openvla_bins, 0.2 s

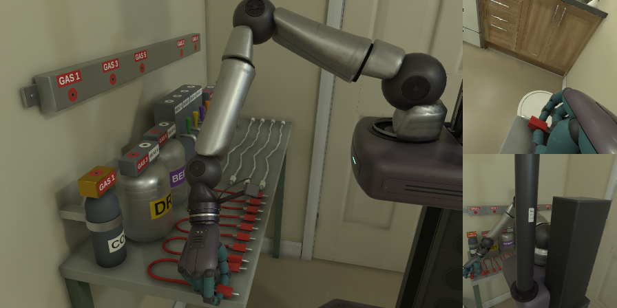R -17 266 644, 29 91 30, -31 39 -87, 5, tips 18 33 106, 18 60 108, 6 45 63, -10 41 57, -21 41 52. Base. Camera 508, 0 -91 -41

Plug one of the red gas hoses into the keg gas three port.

128 112 121 128 128 128 0 128 128 128 128 128 128 128 128 128 128 128 128 128 128 128 128 128 128
